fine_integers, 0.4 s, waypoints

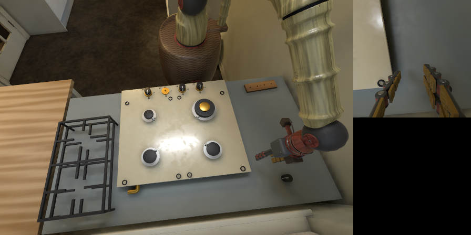R 719 160 96, 0 -1 -100, 14 99 -1, 50. Base. Camera 781 -193 747, -42 5 -91, 18 98 -4
71910,16011,9594,-2217,-31313,144,5050,0,0,0

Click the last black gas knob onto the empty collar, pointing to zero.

81010,25010,6084,-2217,-31395,42,5050,7,0,1
